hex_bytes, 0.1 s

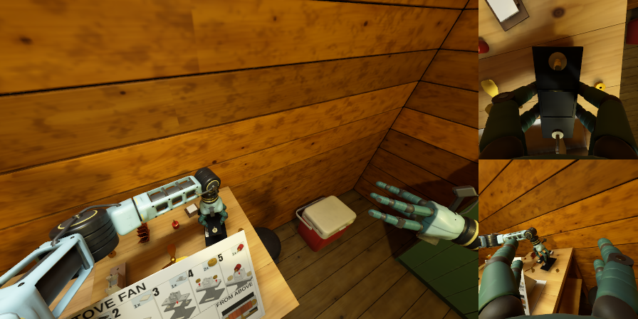R 353 343 274, -76 7 65, 62 37 69, 112, tips 19 -66 131, 19 66 131, -19 66 131, -19 -66 131. L -104 617 385, 0 100 -2, 97 0 23, 32, tips 19 23 129, 19 -25 130, -19 -25 130, -19 24 130. Base. Camera 713, 0 62 78, 100 0 0

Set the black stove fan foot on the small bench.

8008008008008008000008008008008008008008008008008008008008038067FD7FC80B808D8E800800800800800800800800800800800800800800800
